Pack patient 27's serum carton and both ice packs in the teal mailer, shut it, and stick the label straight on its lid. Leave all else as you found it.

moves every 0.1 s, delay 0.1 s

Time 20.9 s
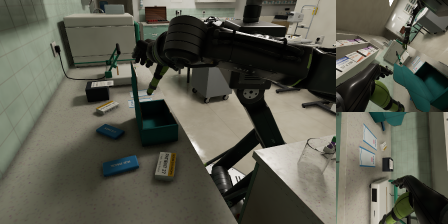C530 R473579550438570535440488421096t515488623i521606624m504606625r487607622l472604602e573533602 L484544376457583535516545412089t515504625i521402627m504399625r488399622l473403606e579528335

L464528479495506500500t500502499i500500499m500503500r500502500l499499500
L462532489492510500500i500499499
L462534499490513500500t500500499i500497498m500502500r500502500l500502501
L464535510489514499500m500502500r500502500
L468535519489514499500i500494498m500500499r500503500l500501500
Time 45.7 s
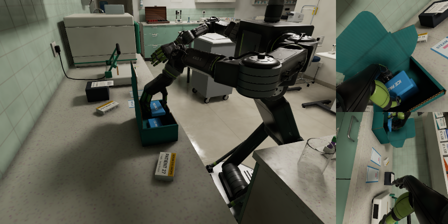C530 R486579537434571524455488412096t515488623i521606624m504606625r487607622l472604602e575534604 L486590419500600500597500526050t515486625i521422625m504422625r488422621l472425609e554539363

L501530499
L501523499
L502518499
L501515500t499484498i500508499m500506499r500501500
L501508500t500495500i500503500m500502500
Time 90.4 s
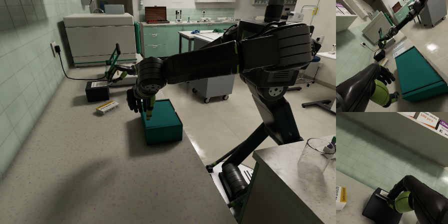C530 R421594499434561457439422483000t515539624i520551625m504552626r487552622l472549609e535579556 L480582394495599512540514410030t515476624i521431626m504431625r488430621l473428609e562521358

R505481502
R510476503
R513472504
R514470504
R516467504e500469524
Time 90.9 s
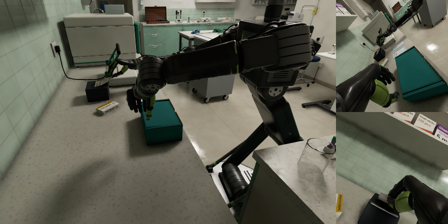C530 R423584500434561457439422483000t515540624i520551625m504551626r488549620l472549609e535572564 L481582394495599512540514409030t515476624i521431626m504431625r488430621l473428609e562521358

R519464503e502466525
R525465496e503470521
R529472486e502477514
R530483472499500500500e498490502
R530495460e493501491
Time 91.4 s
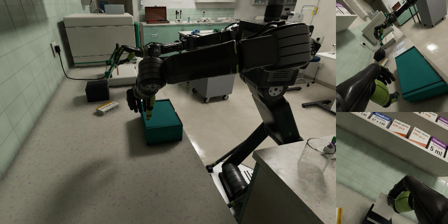C530 R435567499433561457439422483000t515540624i520551625m504551626r488549620l472549609e537556576 L480582394495599512540513409030t515476624i521431626m504431625r488430621l473428609e562521358

R529502454500501500500
R527505453500501500500
R527505454
R527505455499501500500e488512472
R527505455e488511469
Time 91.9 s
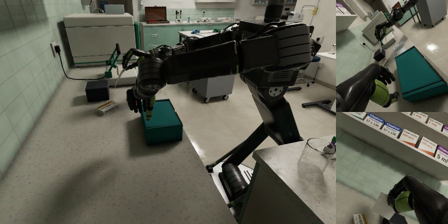C530 R450568475433561458439422485000t515540624i520551625m504551626r488549620l472549609e532561567 L480582394495599512540514409030t515476624i521431626m504431625r488430621l473428609e562521358

R527506455e489513466
R528506455e490513464
R528504455499501500500e491512461
R528503455e493512458
R528503456500501500500e496511457
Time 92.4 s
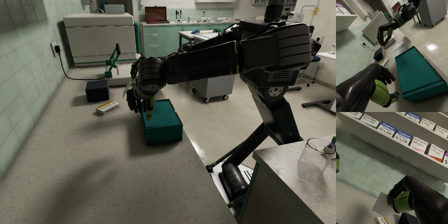C530 R465571449432561458439422487000t515540624i520551625m504551626r488549620l472549609e527568549 L480582394495599512540514409030t515476624i521431626m504431625r488430621l473428609e562521358

R529502457500501500500e498510455
R529502457e500508454
R528502458499501500500e503507454
R527501462e505506458
R528507478e507509475
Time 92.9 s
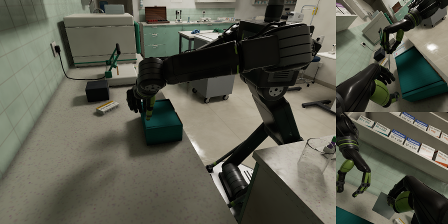C530 R481573423432560459438422489000t515540624i520551625m504551626r488549620l472549609e527573520 L480582394495599512540514410030t515476624i521431626m504431625r488430621l473428609e562521358

R528513496e508512492
R524516506e507513501
R520518507e507513503
R517519505e507512502
R514518503
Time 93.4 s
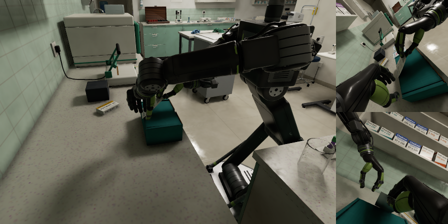C530 R493580420432560459438422489000t515540624i520551625m504551626r488549620l472549609e530579519 L481582394495599512540513409030t515476624i521431626m504431625r488430621l473428609e562521358

R511517503
R509514503500500499500
R505508502
R502502502
hold
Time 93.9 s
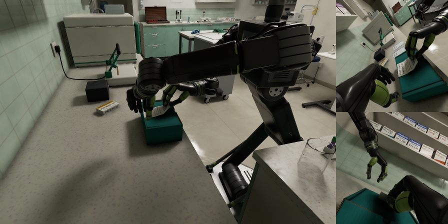C530 R498589421432561459438423489000t515540624i520551625m504551626r488549620l472549609e534584520 L480582394495599512540514410030t515476624i521431626m504431625r488430621l473428609e562521358

hold
hold
hold
R501499502
R501499503
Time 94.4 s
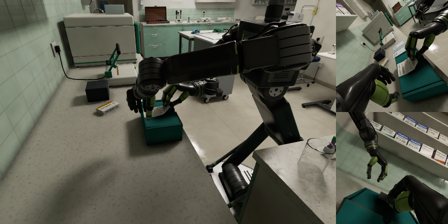C530 R498589421432561459438423489000t515540624i520551625m504551626r488549620l472549609e534584520 L480582394495599512540514410030t515476624i521431626m504431625r488430621l473428609e562521358

hold
hold
hold
R504499499 L502500510
R506499497 L503502521499499499500
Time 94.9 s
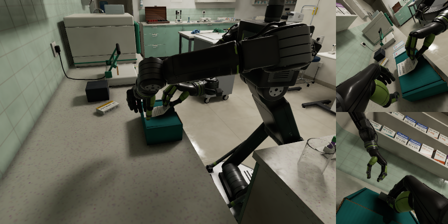C530 R498589422432561459438423489000t515540624i520551625m504551626r488549620l472549609e534584521 L480582394495599512540514410030t515476624i521431626m504431625r488430621l473428609e562521358

R506499498 L503505531497497499500e495498504
L504506538496497499500e494497506
L505507541496497498500
R501498501 L505507541496497498500
L504505535497497499500
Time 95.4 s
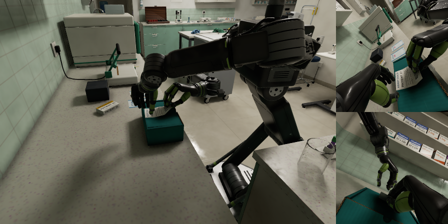C530 R500589421432561459438423489000t515540624i520551625m504551626r488549620l472549609e534585520 L482585410497600507544508411030t515476624i521431626m504431625r488430621l473428609e559518361

L504505528498498499500
L505508519e494504505
L506510512499499500500e496508501
L507511506
L506511504
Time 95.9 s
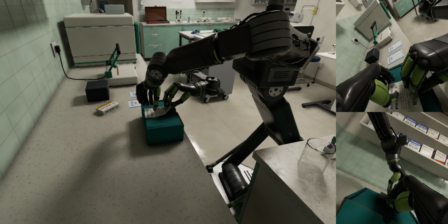C530 R500589421432561459438423489000t515540624i520551625m504551626r488549620l472549609e534585519 L484590423499600503547503412030t515476624i521431626m504431625r488430621l473428609e555516366

Rt500510496i500494498m500495497 L504507502
hold
hold
Lt501500501
hold
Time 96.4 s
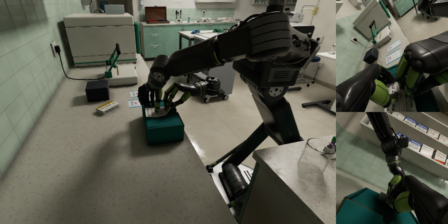C530 R500589421432561459438423489000t515540624i520551626m503550625r488549620l472549609e534585519 L485592424498600503548503412030t514475624i521431626m504431625r488430621l473428609e555516366

L502505501
L502506501
L502507500
hold
Rt500512496i500493498 Lt501501501
